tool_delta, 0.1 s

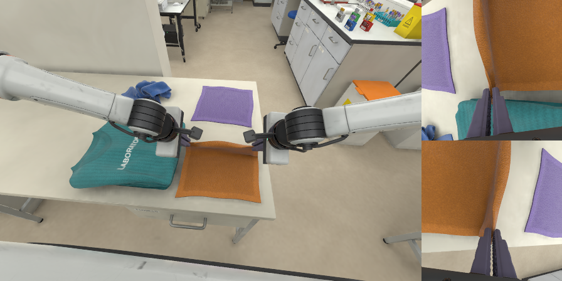R 154 451 330, -8 88 47, 7 -46 88, 5. L -85 450 349, 15 88 45, -7 47 -88, 5. Base. Head 6 52. Camera 1365, 0 78 62, 100 0 0

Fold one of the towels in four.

R501486492496499499502 L500516492504499500502 B500500500
